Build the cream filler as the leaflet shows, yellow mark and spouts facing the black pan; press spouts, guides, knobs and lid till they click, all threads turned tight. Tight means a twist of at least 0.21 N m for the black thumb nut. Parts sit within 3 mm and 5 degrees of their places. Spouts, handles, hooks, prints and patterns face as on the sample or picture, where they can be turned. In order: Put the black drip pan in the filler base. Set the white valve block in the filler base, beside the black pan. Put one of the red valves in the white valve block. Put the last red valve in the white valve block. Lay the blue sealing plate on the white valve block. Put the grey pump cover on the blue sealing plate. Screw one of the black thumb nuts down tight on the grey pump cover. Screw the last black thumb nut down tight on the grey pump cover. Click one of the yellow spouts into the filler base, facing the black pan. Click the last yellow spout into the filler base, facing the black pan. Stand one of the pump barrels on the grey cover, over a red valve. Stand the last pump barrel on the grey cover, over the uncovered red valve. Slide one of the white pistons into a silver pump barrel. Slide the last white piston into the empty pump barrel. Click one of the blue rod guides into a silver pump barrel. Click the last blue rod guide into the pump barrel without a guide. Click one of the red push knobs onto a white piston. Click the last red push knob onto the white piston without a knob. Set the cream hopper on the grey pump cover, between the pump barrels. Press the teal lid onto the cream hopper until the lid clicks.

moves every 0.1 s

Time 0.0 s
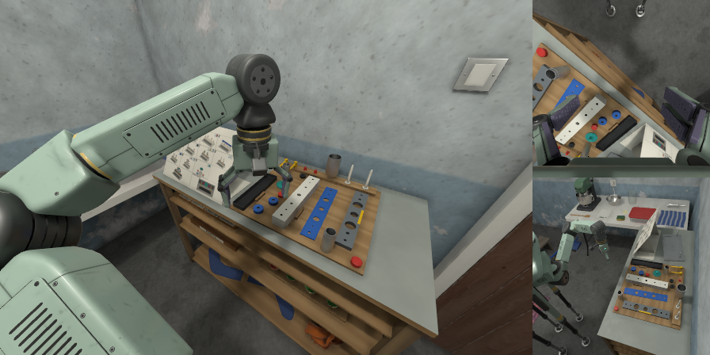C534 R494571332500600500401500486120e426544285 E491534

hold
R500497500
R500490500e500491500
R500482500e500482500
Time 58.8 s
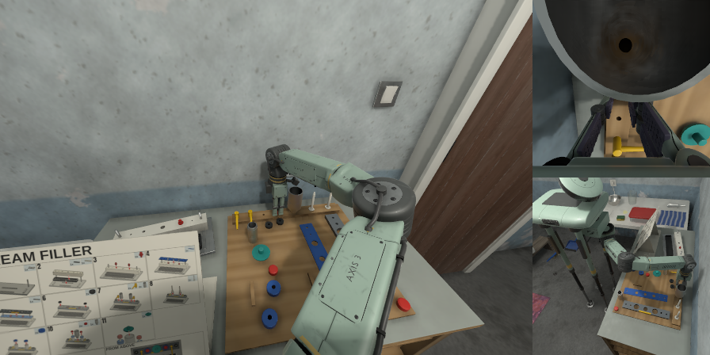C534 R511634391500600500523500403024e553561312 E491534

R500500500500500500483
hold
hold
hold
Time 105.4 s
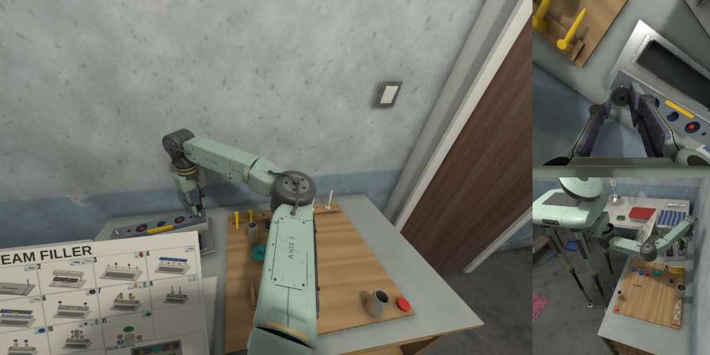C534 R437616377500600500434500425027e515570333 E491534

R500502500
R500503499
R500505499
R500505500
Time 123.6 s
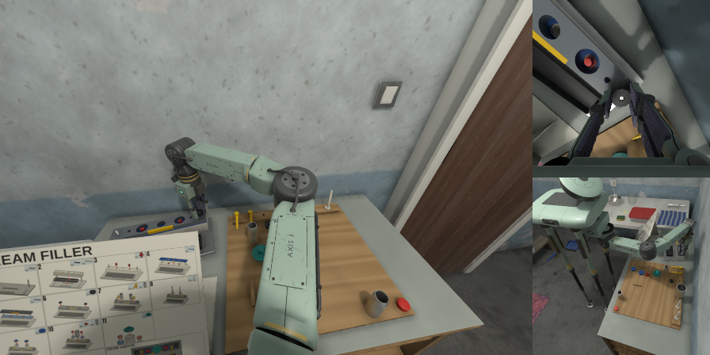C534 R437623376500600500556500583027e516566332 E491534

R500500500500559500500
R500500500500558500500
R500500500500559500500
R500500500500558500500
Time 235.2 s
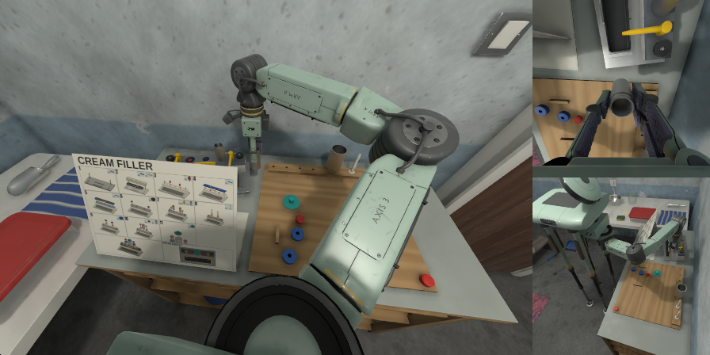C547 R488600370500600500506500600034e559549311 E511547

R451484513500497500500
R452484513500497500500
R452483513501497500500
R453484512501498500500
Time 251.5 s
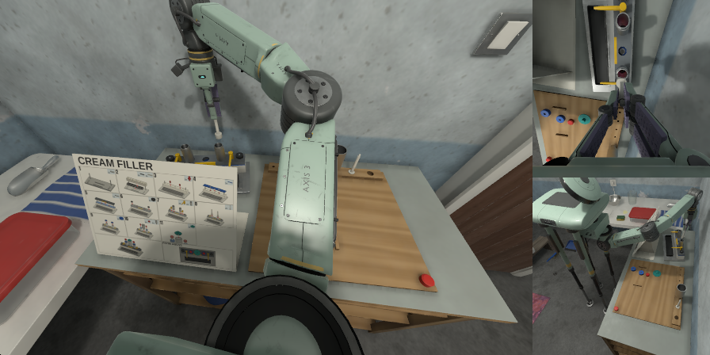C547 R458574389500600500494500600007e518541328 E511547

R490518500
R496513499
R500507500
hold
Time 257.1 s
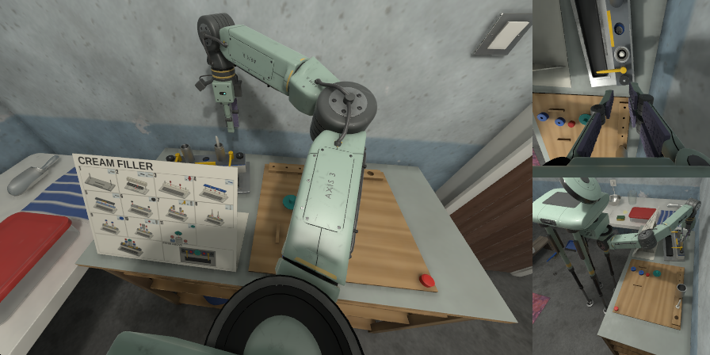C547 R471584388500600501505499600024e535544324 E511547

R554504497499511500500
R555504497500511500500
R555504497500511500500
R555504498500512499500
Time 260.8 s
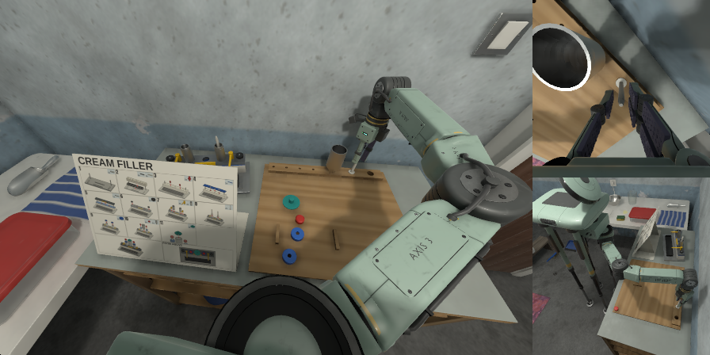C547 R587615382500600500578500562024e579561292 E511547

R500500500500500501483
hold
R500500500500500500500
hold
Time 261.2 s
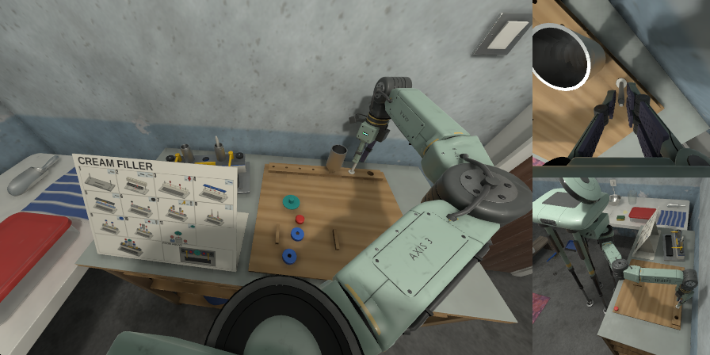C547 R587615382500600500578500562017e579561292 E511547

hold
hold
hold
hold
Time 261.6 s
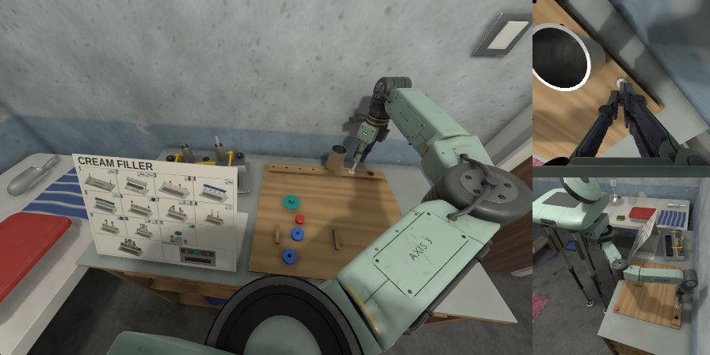C547 R587616382500600500578500562007e579561292 E511547

R500491500
R500480500
R498465500
R496454500
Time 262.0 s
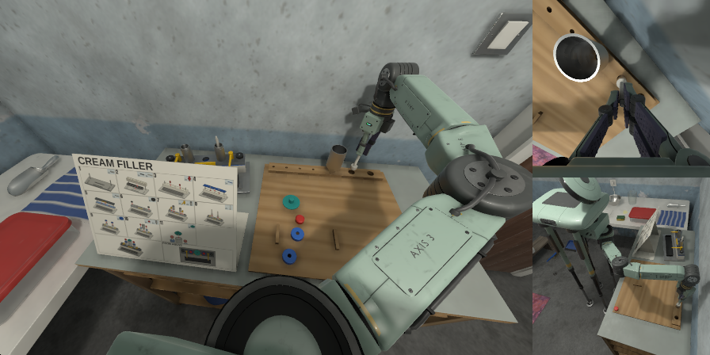C547 R587604382500600500578500562007e578557292 E511547

R493448500
R488446501
R481449501
R475452501
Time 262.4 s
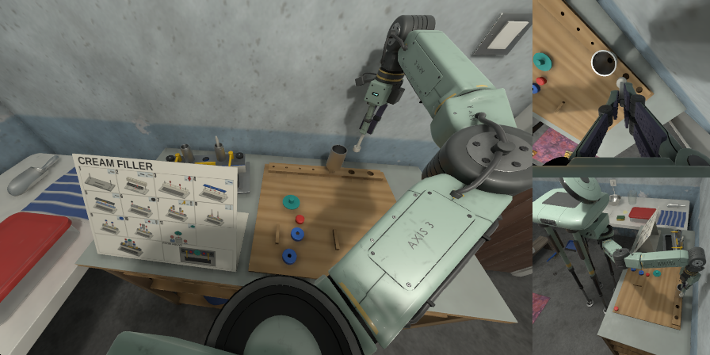C547 R580582382500600500578500562007e572546295 E511547

R468457501
R462463501
R460472501
R460479501500499500500
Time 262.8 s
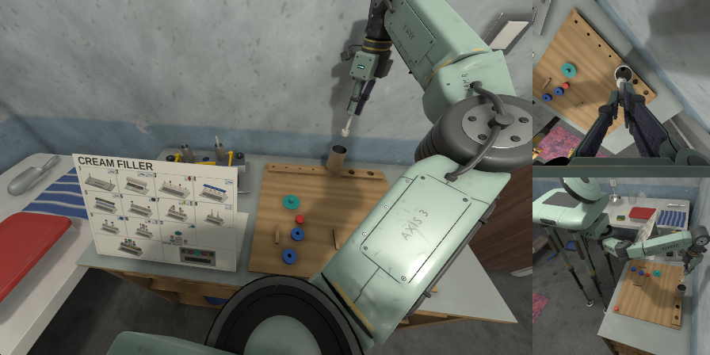C547 R566568382500600500578500562007e566538298 E511547

R464487501500496500500
R468492501500491500500
R461494502500486501500
R453495502500483501500
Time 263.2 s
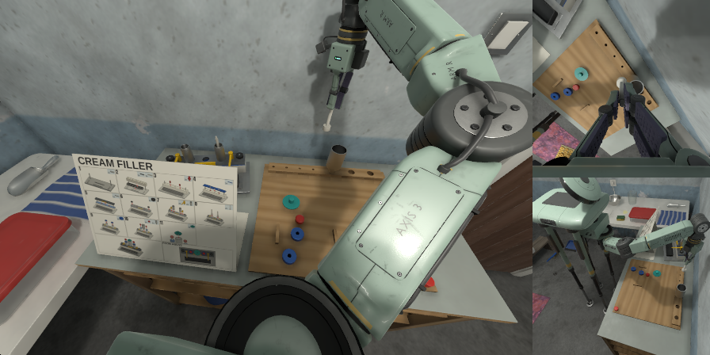C547 R547563383500600500567500574007e562535300 E511547

R449498501499483500500
R446501501499485500500
R444502502500487500500
R446503502500490500500
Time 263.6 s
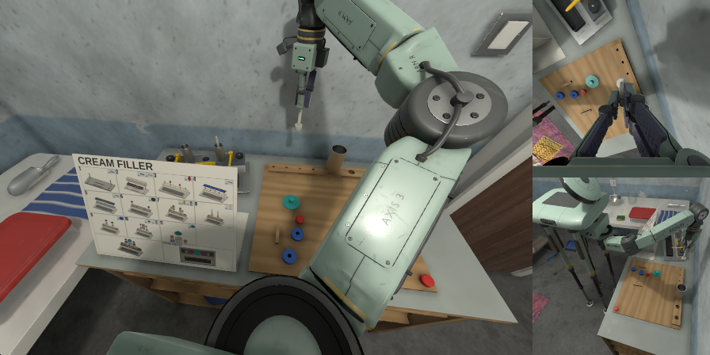C547 R526563384501600500551500586007e556534305 E511547

R446503501500491501500
R446503502500491501500
R446503502500491501500
R445503501500491500500
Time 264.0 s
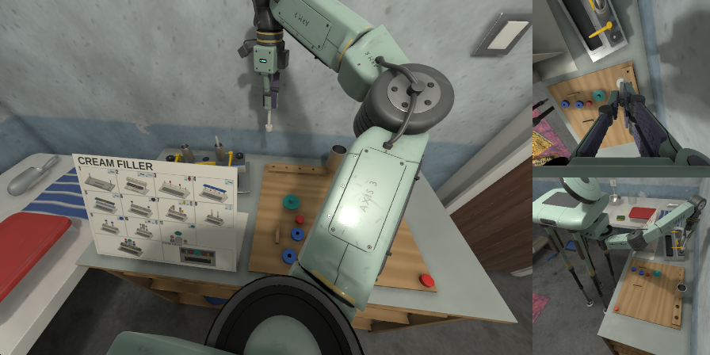C547 R502564385500600500539500592007e546534312 E511547

R446503501500491500500
R445503502500490501500
R445503502500491501500
R445503502501491500500
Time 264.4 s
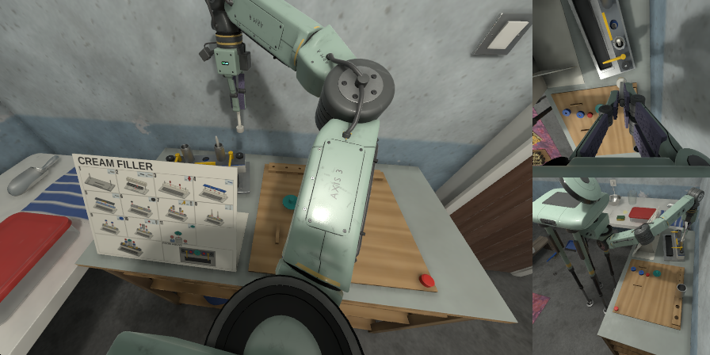C547 R475566385500600499524501597007e532535320 E511547

R446503502501491500500
R446503501500491501500
R445503501500491501500
R445502501501490500500
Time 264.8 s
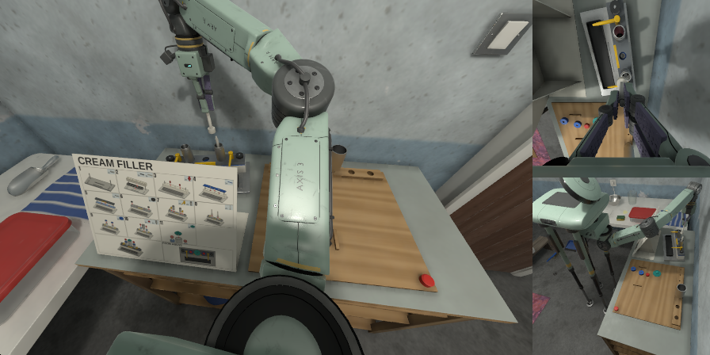C547 R451567386500600499510501600007e514537326 E511547

R451502502501491500500
R457502501500492500500
R469502501500493500500
R479502501501493501500
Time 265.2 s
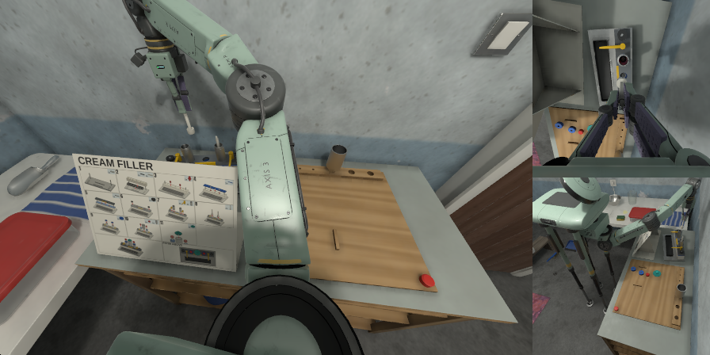C547 R436568387501600499499501600007e496538328 E511547

R481505501501495501500
R478509501
R478519501500499500500
R484527500
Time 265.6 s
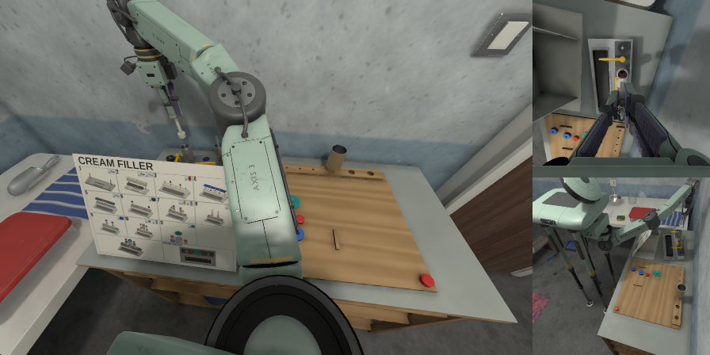C547 R426574387500600500494501600007e488541328 E511547

R493524500
R498515500
R500507500
hold
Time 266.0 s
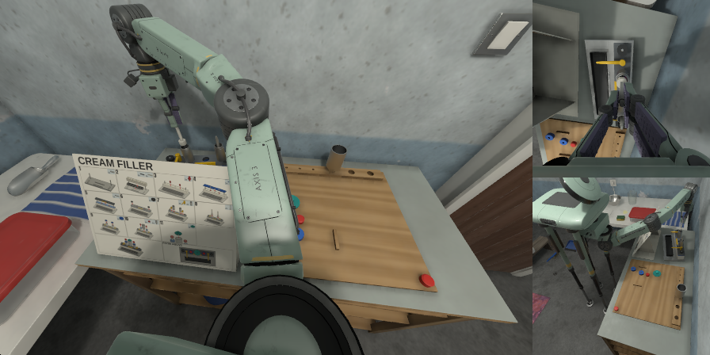C547 R424580387500600500494500600007e489545330 E511547

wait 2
R500500500
R500501501
R500502501
R500502501
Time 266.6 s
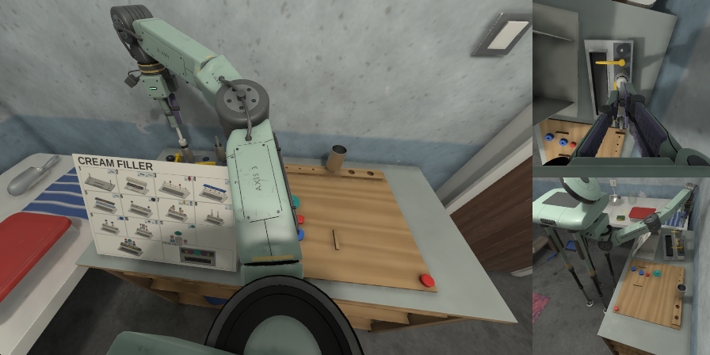C547 R424581387500600500494500600007e489545330 E511547

R500503501
R500504500
R500505500
R500505500
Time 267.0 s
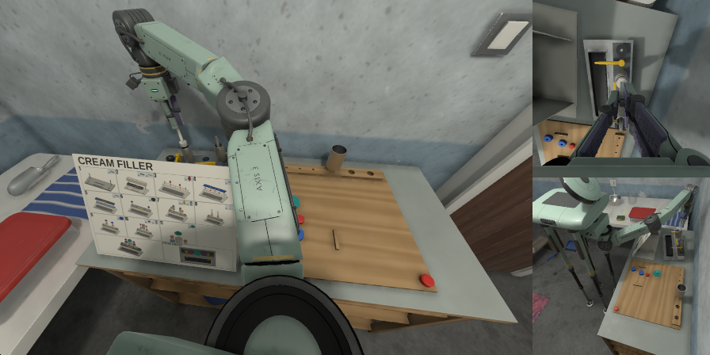C547 R424583387500600500494500600007e490546330 E511547

R500505500
R501505500
R501504500
R500505500
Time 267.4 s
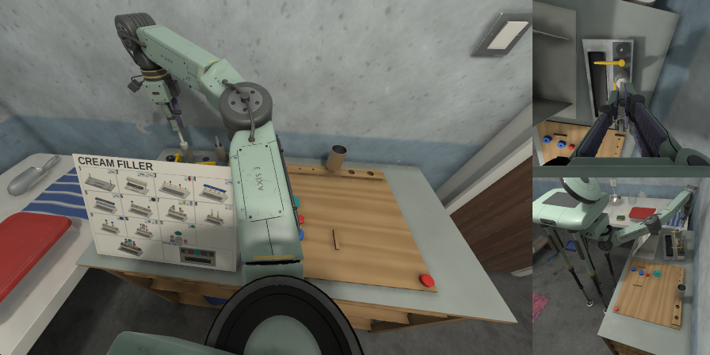C547 R424584387500600500494500600007e491546331 E511547

R500505500
hold
R500503501
hold
hold
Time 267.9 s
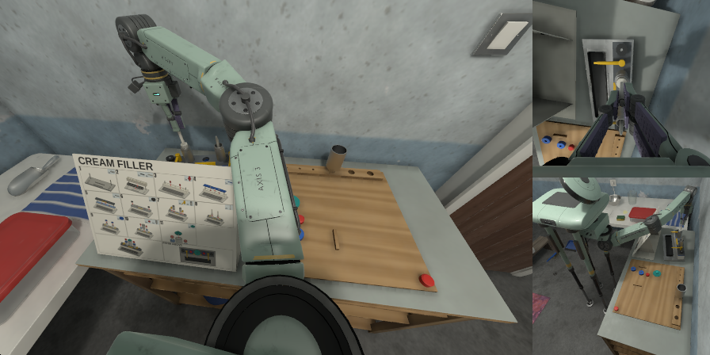C547 R424585387500600500494500600007e491547331 E511547

R500508500
R500514500
R500518501
R500519501
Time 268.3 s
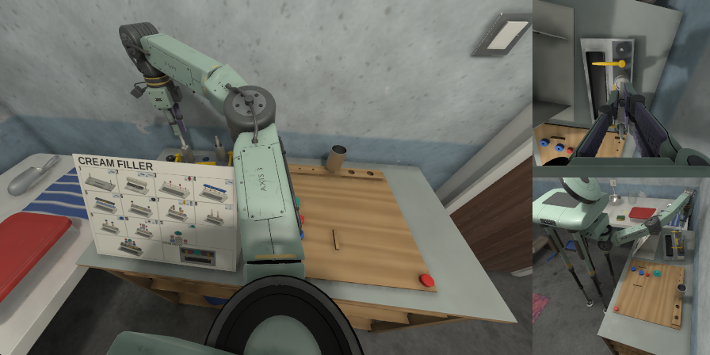C547 R424588387500600500494500600007e492548332 E511547

R500520500
R500520500
R500521500
R500520501
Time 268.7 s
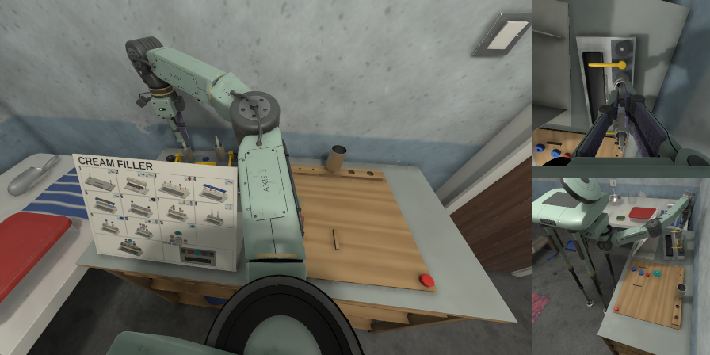C547 R424596387500600500494500600007e495551333 E511547

R500517501
R500515500
R500513500
R500511501
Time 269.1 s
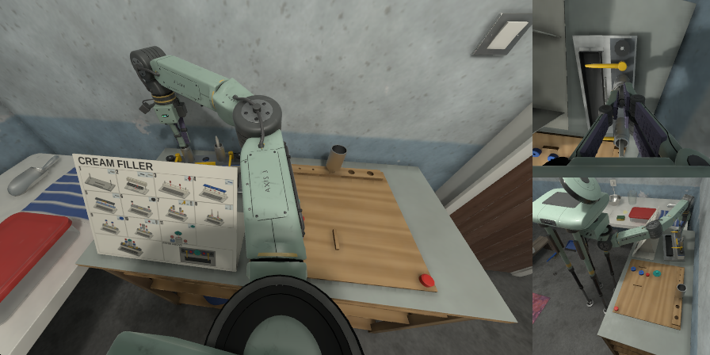C547 R424600387500600500494500600007e496553334 E511547

R500508501
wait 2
R500503500
R500500500500500500512
hold
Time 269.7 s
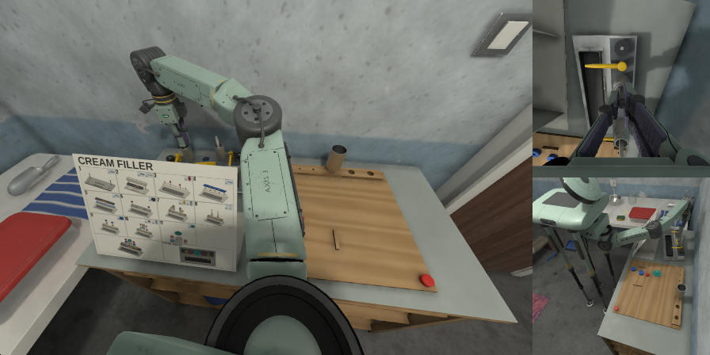C547 R424600387500600500494500600007e496553334 E511547

hold
hold
R500499501
hold
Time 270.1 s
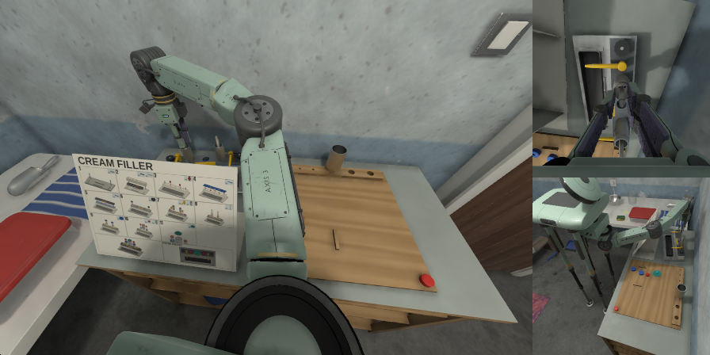C547 R424600387500600500494500600019e496553333 E511547

hold
hold
R500492500
R500482500
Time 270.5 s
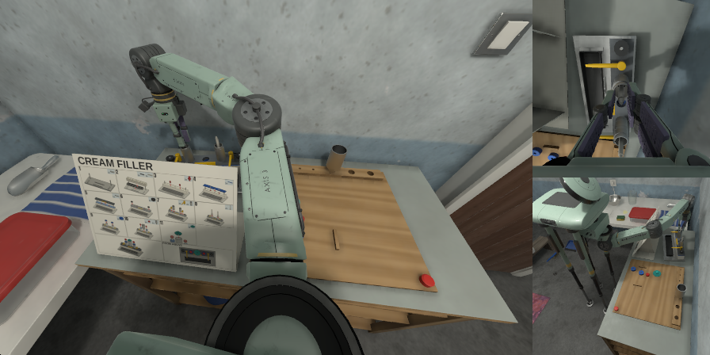C547 R424599387500600500494500600019e496553333 E511547

R500472499
R500469499
R500475500
R500484500
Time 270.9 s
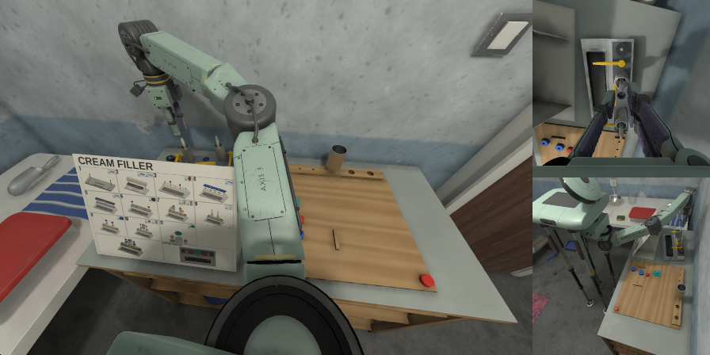C547 R425586387499600500494500600019e492548331 E511547

R500493500
hold
hold
hold
B500504501
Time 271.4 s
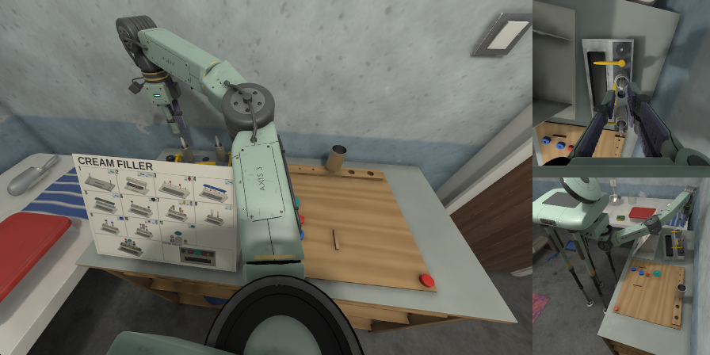C547 R424585387500600500494500600019e492547331 E511547

B499512503
B499520506
B499527508
B498532510
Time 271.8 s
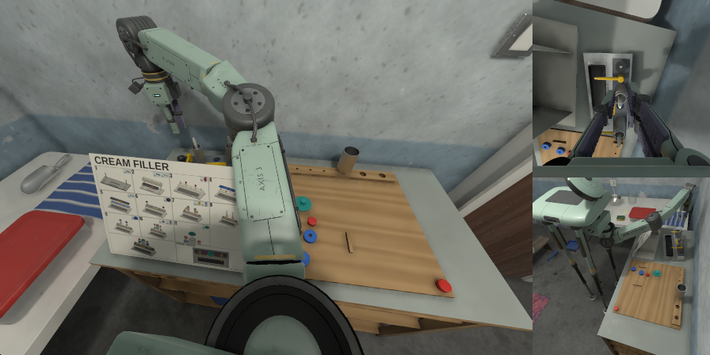C547 R424585387499600500494500600019e492547331 E511547

B498536510
B498537511
B498538511
B498535510
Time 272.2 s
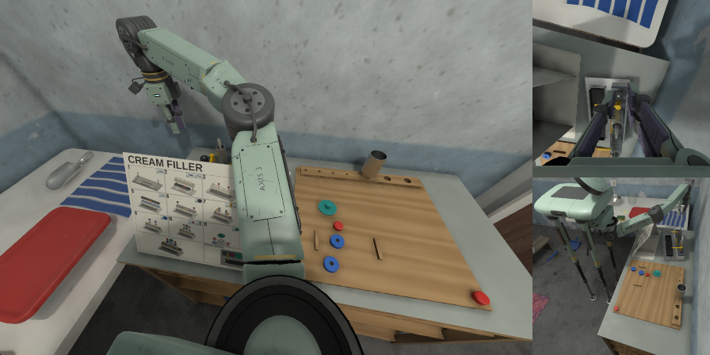C547 R425585387500600500494500600019e494547330 E511547

B498531509
B499525507
B499518505
R501499500500500500500 B500510503
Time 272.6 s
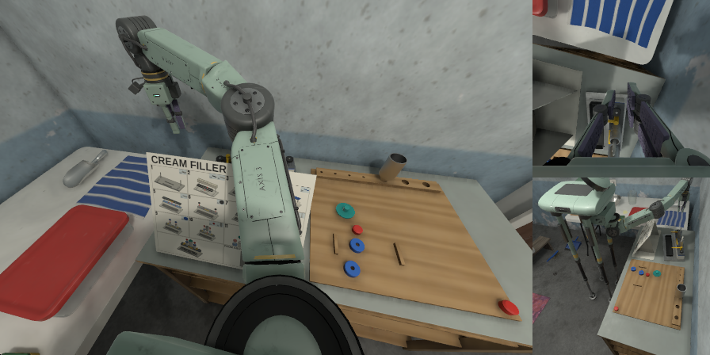C547 R425585387500600500494500600019e492547331 E511547

R501499500
hold
hold
hold
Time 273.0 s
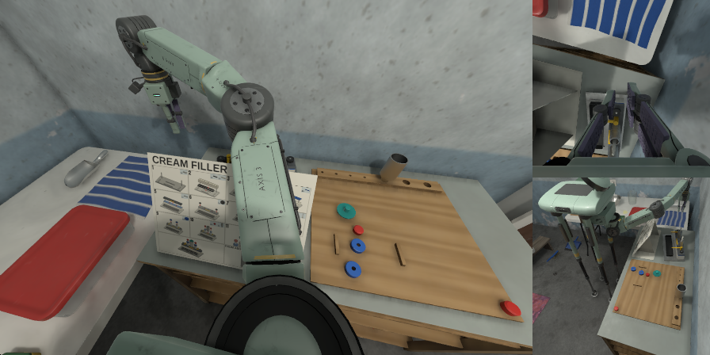C547 R425585387500600500494500600019e491547331 E511547

hold
E494500
E473500
E447499
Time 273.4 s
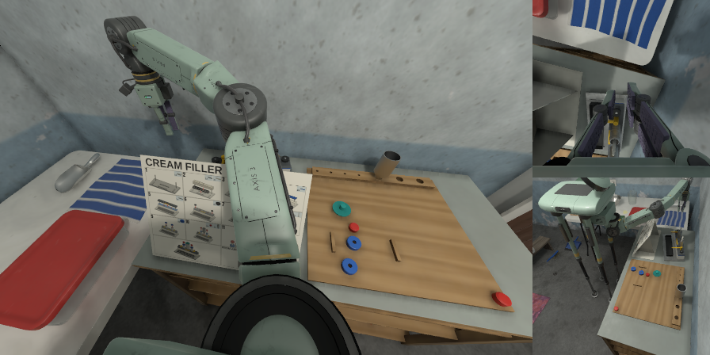C547 R415585383500600500488500599019e486547330 E508547

E431499
E437499
E459500
hold
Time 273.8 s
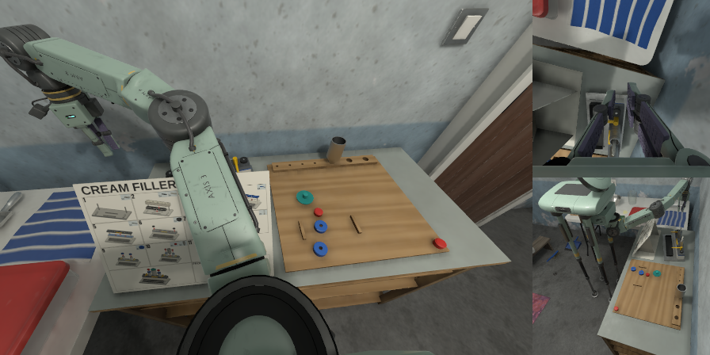C547 R381585358500600500464500593019e462547324 E494547

hold
hold
hold
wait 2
R508501500500502500533
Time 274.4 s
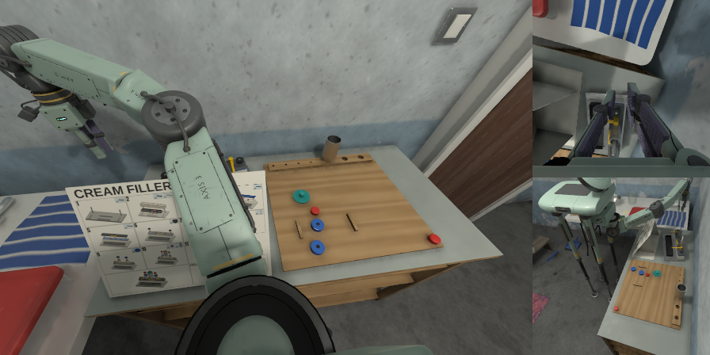C547 R379585356500600500463500593019e460547323 E493547

R518503500500505500500
R532505499500508500500
R544508498500511500500
R550509498499513500500
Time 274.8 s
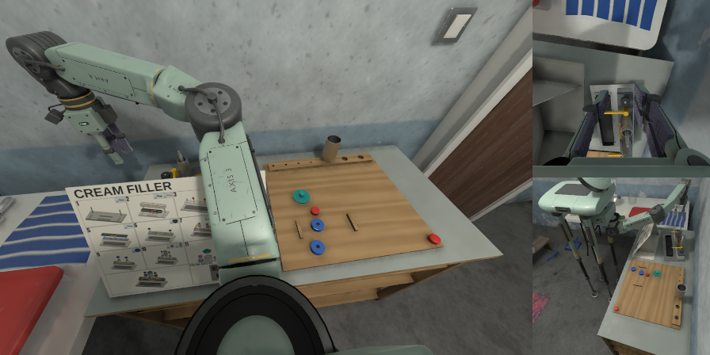C547 R392588356500600501474499597041e477545329 E493547

R553509499499514500500
R553509498499514500500
R553509498499514499500
R553509498499514499500
